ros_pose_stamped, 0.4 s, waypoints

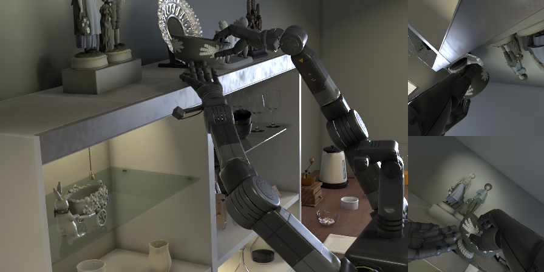R 527 -125 1775, 79 13 -60, 60 9 80, 0, tips 20 43 123, 21 64 123, 8 53 125, -12 55 120, -28 67 109. L 532 -20 1779, 22 -27 94, -60 72 35, 12, tips 56 -104 74, 23 -122 116, 4 -140 116, -13 -122 116, -37 -118 92. Camera -377 1616 2008, 47 -85 -24, -88 -47 -4
right_pose: {position: {x: 0.5270, y: -0.1250, z: 1.7745}, orientation: {x: 0.581, y: 0.681, z: 0.340, w: 0.288}}
right_gripper: {position: 0.0000}
right_thumb: {thumb_x: 0.0197, thumb_y: 0.0435, thumb_z: 0.1232}
right_index: {index_x: 0.0213, index_y: 0.0635, index_z: 0.1234}
right_middle: {middle_x: 0.0083, middle_y: 0.0529, middle_z: 0.1249}
right_ring: {ring_x: -0.0123, ring_y: 0.0551, ring_z: 0.1205}
right_little: {little_x: -0.0279, little_y: 0.0668, little_z: 0.1089}
left_pose: {position: {x: 0.5322, y: -0.0199, z: 1.7788}, orientation: {x: 0.168, y: 0.060, z: 0.338, w: 0.924}}
left_gripper: {position: 0.0122}
left_thumb: {thumb_x: 0.0556, thumb_y: -0.1037, thumb_z: 0.0742}
left_index: {index_x: 0.0230, index_y: -0.1222, index_z: 0.1159}
left_middle: {middle_x: 0.0044, middle_y: -0.1398, middle_z: 0.1159}
left_ring: {ring_x: -0.0130, ring_y: -0.1216, ring_z: 0.1158}
left_little: {little_x: -0.0369, little_y: -0.1176, little_z: 0.0916}

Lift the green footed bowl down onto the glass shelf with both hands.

right_pose: {position: {x: 0.5289, y: -0.1248, z: 1.7763}, orientation: {x: 0.578, y: 0.680, z: 0.342, w: 0.293}}
right_thumb: {thumb_x: 0.0147, thumb_y: 0.0685, thumb_z: 0.1102}
right_index: {index_x: 0.0206, index_y: 0.0567, index_z: 0.1216}
right_middle: {middle_x: 0.0054, middle_y: 0.0409, middle_z: 0.1175}
right_ring: {ring_x: -0.0123, ring_y: 0.0559, ring_z: 0.1205}
right_little: {little_x: -0.0269, little_y: 0.0653, little_z: 0.1089}
left_pose: {position: {x: 0.5343, y: -0.0195, z: 1.7782}, orientation: {x: 0.166, y: 0.060, z: 0.338, w: 0.924}}
left_gripper: {position: 0.0089}
left_thumb: {thumb_x: 0.0555, thumb_y: -0.1038, thumb_z: 0.0742}
left_index: {index_x: 0.0230, index_y: -0.1195, index_z: 0.1172}
left_middle: {middle_x: 0.0044, middle_y: -0.1359, middle_z: 0.1189}
left_ring: {ring_x: -0.0131, ring_y: -0.1213, ring_z: 0.1159}
left_little: {little_x: -0.0368, little_y: -0.1175, little_z: 0.0917}
